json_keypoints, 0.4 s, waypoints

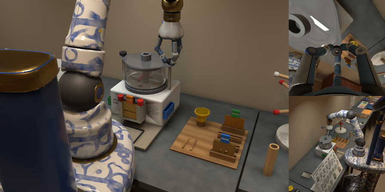R 477 -161 258, 0 1 -100, -9 -100 -1, 21, tips 0 -18 146, 16 8 146, -15 13 146. Base. Camera -509 -299 654, 85 21 -48, 23 -97 -2
{"arm": {"points": [477.9, -162.1, 378.0, 479.3, -140.5, 258.2, 475.5, -181.8, 257.9], "thumb": [0.0, -18.1, 146.0], "index": [16.4, 8.3, 145.6], "middle": [-15.0, 12.6, 145.8]}, "base": [0.0, 0.0, 0.000]}

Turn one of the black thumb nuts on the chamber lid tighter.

{"arm": {"points": [478.6, -161.7, 378.4, 483.4, -142.6, 258.5, 472.7, -178.6, 258.2], "thumb": [1.0, 9.9, 129.0], "index": [-18.2, -5.1, 119.6], "middle": [9.8, -19.5, 119.9]}, "base": [0.1, -0.1, -0.001]}
